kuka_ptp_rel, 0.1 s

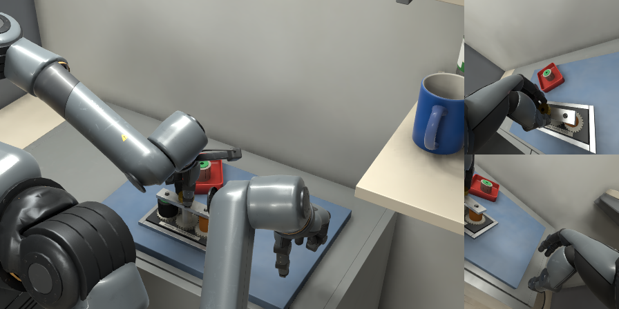R joints -14 32 6 141 25 -87 20, 433 -338 117, 1 0 -100, 100 -6 1, 60, tips 17 9 124, 27 85 125, 6 85 125, -13 40 67. L joints 90 19 -92 102 62 -99 140, 497 -95 105, 0 0 -100, -80 -60 0, 21, tips 17 -27 124, 25 -66 125, 6 -64 125, -13 -40 66. Torso joints 635. Camera -315 -601 885, 72 37 -59, 46 -89 1

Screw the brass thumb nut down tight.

R: PTP_REL {A1 0.06, A2 0.02, A3 0.02, A4 -0.03, A5 0.05, A6 -0.04, A7 0.00}
R: GRIP(59.8)
L: PTP_REL {A1 0.14, A2 4.30, A3 -1.76, A4 4.28, A5 -5.36, A6 7.32, A7 -8.48}
L: GRIP(8.4)
L: SET_thumb({thumb_x 0.0, thumb_y -6.8, thumb_z -1.3})
L: SET_index({index_x -0.1, index_y 3.2, index_z -0.3})
L: SET_middle({middle_x 0.0, middle_y 2.1, middle_z -0.2})
L: SET_ring({ring_x 0.0, ring_y 0.0, ring_z -1.1})
